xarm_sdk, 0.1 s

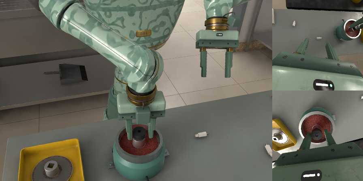R 546 -127 108, 0 0 -100, 14 99 0, 44. L 453 126 193, 56 -17 -81, -27 -96 2, 58. Camera 1011 -269 620, -77 21 -61, 27 96 1
right.set_servo_cartesian([545.6, -126.9, 107.5, -179.8, 0.2, 171.8])
right.set_gripper_position(341)
left.set_servo_cartesian([452.8, 125.6, 193.3, 178.8, -35.9, -14.9])
left.set_gripper_position(447)

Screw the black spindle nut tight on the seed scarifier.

right.set_servo_cartesian([545.2, -127.9, 107.9, -180.0, 0.1, 171.7])
right.set_gripper_position(85)
left.set_servo_cartesian([452.8, 125.4, 193.3, 178.8, -35.9, -14.9])
